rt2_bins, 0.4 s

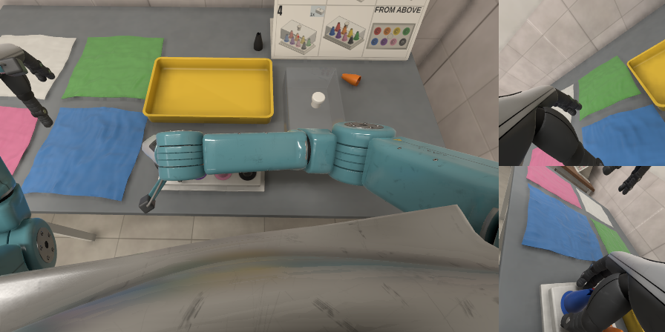R 365 138 40, 0 0 -100, 82 58 0, 47, tips 15 15 125, 21 78 125, 4 78 125. L 482 330 182, 0 0 -100, -98 -19 0, 96, tips 15 12 123, 21 -106 124, 4 -106 125. Base. Head -9 66. Camera 118 -9 547, 40 -6 -91, -15 -99 0

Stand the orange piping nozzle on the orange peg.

0 131 118 176 128 128 126 129 128 128 128 128 128 128 128 129 128 128 128 128 128 128 128 0 128 128 128 128 128 128 128 128 128 128 128 128 128 128
